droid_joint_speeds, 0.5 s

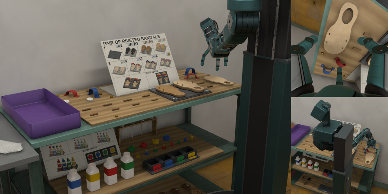R joints 119 55 59 -36 -95 -122, -257 -477 108, 0 0 -100, 99 -10 0, 125, tips 0 -71 153, 53 31 153, -70 40 152. Torso joints 577. Base. Camera 1257 1039 636, -53 -78 -32, -82 57 -1

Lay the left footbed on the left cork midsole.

[0.00, 0.01, 0.01, 0.00, -0.02, -0.01, 0.15, 0.000, 0.000, 0.000, 0.000, 0.000, 0.000, 0.000, 0.000, 0.000, -0.060, 0.000, 0.000, 0.000]
